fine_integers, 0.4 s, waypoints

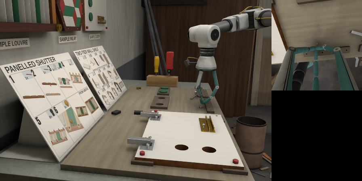R 288 -461 50, 0 0 -100, -89 -46 0, 0, tips 0 -9 196, 4 -2 196, -4 -2 196. Base. Camera 890 503 360, -28 -93 -23, -96 29 1
28752,-46063,4964,26807,-16370,-7,0,0,-910,19566,415,-171,19560,-395,-178,19608,0,0,0

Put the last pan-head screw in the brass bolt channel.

28927,-46196,4731,25916,-17753,-26,0,0,-1181,19635,804,44,19563,-791,39,19610,11,-3,0
